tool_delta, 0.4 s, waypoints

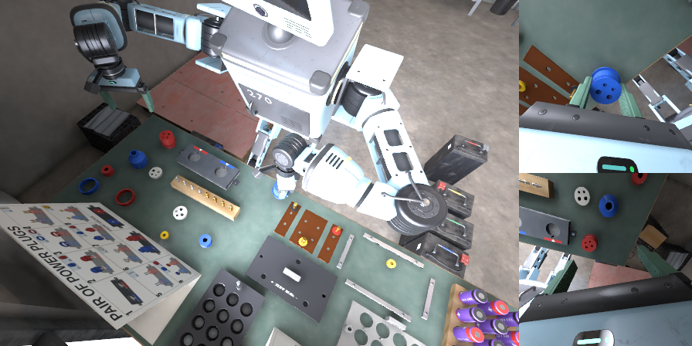R -383 552 587, 0 100 0, -100 0 5, 110. L 94 712 391, 0 100 2, -5 -2 100, 47. Base. Camera 754, 3 85 53, 100 -3 0

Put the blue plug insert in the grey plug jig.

L516507441500500480490 B500500500
